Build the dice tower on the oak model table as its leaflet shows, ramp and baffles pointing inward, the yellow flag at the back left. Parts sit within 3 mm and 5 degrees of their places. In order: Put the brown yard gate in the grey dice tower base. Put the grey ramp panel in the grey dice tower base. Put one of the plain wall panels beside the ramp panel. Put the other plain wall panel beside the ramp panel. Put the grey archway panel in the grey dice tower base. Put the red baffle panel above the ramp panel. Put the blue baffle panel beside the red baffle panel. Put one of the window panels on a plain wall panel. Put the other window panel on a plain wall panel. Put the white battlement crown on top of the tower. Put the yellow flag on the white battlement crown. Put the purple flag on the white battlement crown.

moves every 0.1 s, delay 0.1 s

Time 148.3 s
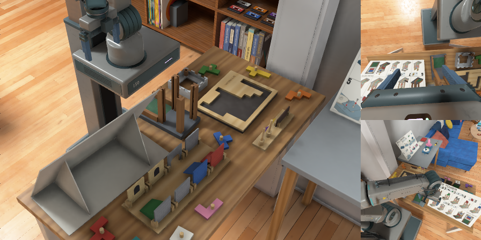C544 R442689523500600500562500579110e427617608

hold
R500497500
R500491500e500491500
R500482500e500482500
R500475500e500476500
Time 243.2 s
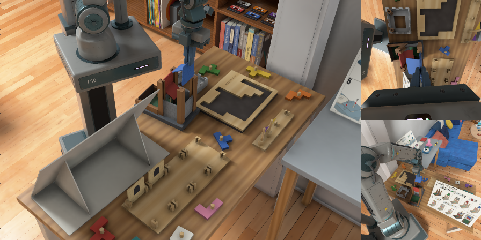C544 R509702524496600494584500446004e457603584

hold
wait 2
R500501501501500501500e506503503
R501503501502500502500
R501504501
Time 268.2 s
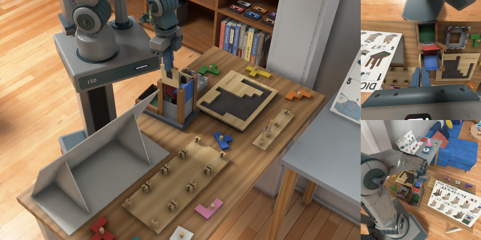C544 R493705521506600496554500584004e437598575

R501505499501500502500
R502505499502500503500
hold
R500501500
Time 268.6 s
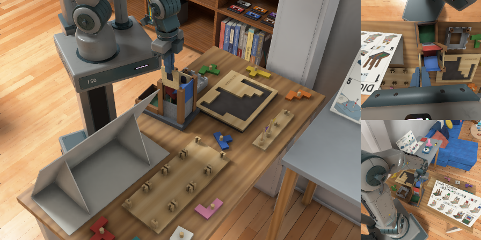C544 R494707521503600498554500584004e440599574

hold
hold
hold
R501503499501500501500
R502507499502500503500
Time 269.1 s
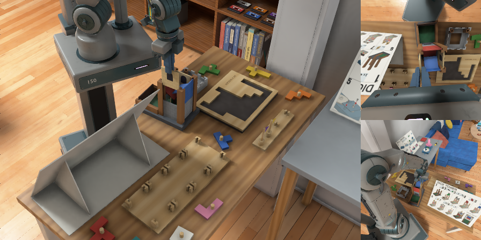C544 R494707521504600498554500584004e441599574

R502513499e518504498
R501518499
R500525500
R499531500
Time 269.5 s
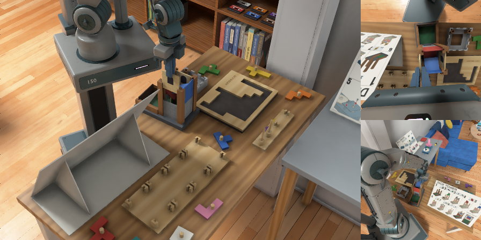C544 R494712521501600500554500584004e447600573

R500528500
R500520500
R500513500
R500510500
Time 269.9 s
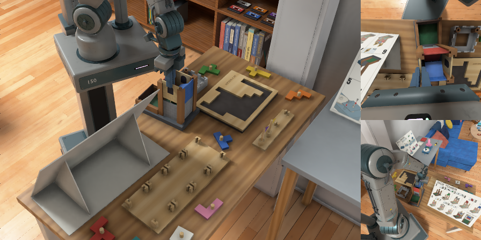C544 R494722521501600500554500584004e454603570

hold
hold
hold
R500501500500500501520
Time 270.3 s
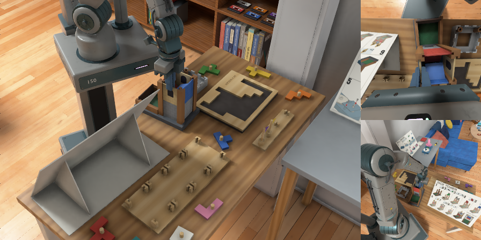C544 R494725521501600500554500584004e456603570

hold
hold
hold
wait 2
R500491500
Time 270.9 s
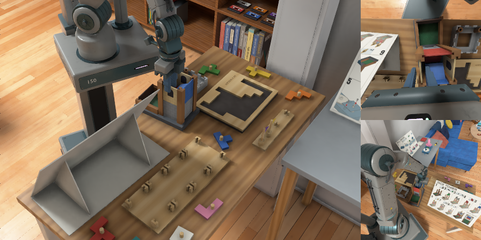C544 R494725521500600500554500584024e456603570

R500482501500501500500
R501474507500506499500
R501475515500511500500
R502483521500516500500
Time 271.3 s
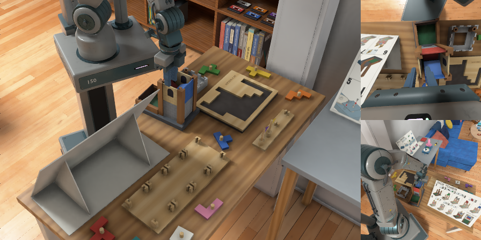C544 R495718522501600500558500581024e451602572

R502494523500519500500
R503501524501520500500
R503502525501520500500
R503502525501520500500
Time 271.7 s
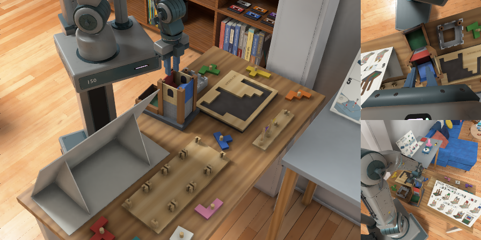C544 R495715532500600500577500564024e445599576

R503502524500520500500
R505502522500520500500
R507501522500520500500
R507502521501520500500
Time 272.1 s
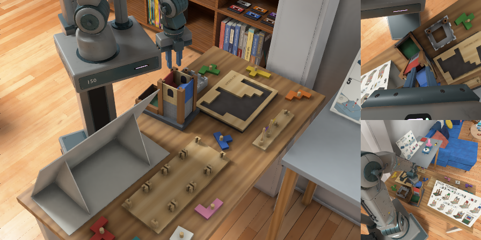C544 R497716541500600499592500540024e443599578

R508502520501520499500
R510502518500521499500
R512502517500520500500
R513502516500520500500
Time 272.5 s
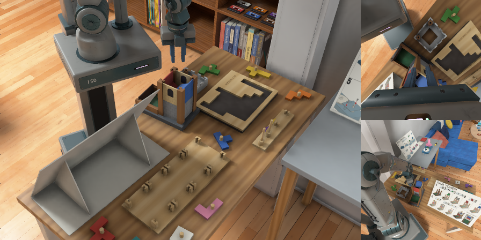C544 R501717549500600499599500513024e443599580

R514502515501520500500
R515501514501520500500
R517502513500520500500e514504510
R519503512500520500500
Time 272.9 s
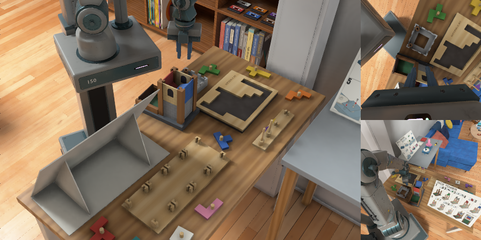C544 R506717555500600500599500485024e447599582

R519506512500520499500
R519512511500520499500
R519520511500520500500
R518533510500518500500
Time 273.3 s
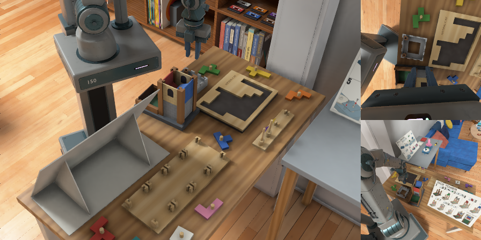C544 R514721559500600499591500458024e454602586

R516545509500516499500
R511554506500512499500
R507555504500508500500
R503547501500504500500
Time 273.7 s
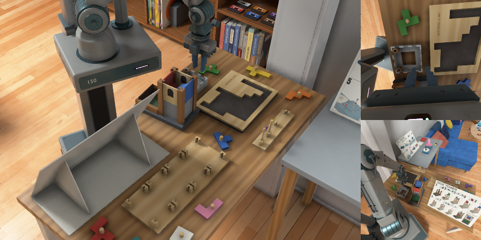C544 R520739563500600499580500440024e471609590

R501535500
R499518500
hold
R500500500
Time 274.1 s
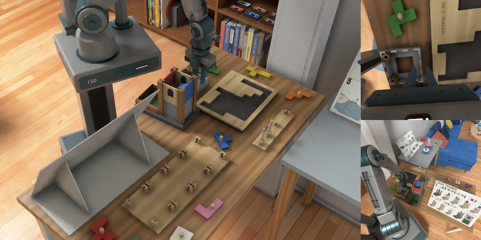C544 R520751563500600499579500439024e482617588

hold
hold
hold
hold
hold
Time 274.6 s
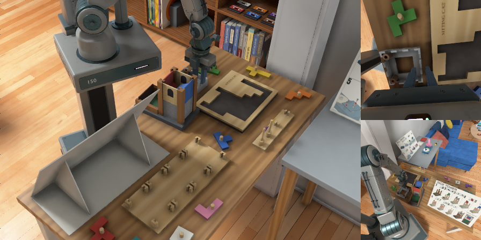C544 R520751563500600499579500439024e482617588

R500507500
R500515501501500500500
R499518500
R500514499
R499512500
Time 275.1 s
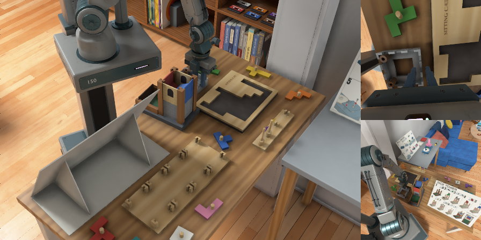C544 R520756563500600500579500439024e485620586

R500511500
R500507500
hold
R500500500
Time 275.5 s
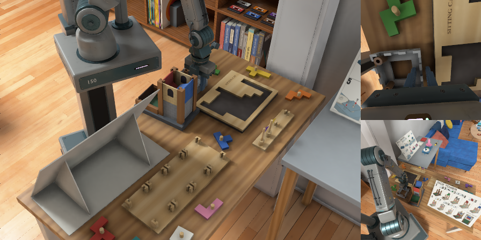C544 R520760563500600500579500439024e488622584

hold
hold
R500499500500500500476
hold
